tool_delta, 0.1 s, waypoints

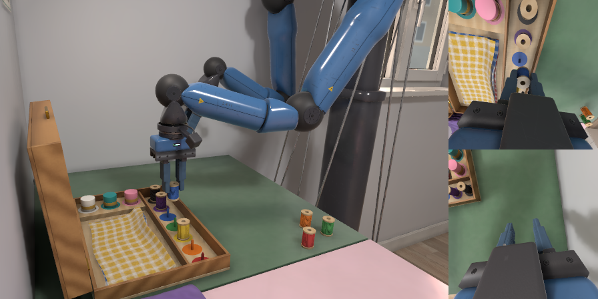R -116 263 1077, -40 89 -21, -47 0 88, 38. L -107 319 752, 1 100 0, 88 -1 47, 25. Base. Camera 410, 1 29 96, 100 -5 0

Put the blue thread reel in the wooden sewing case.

R500500500500499501500 L507489518501500500496 B500500500
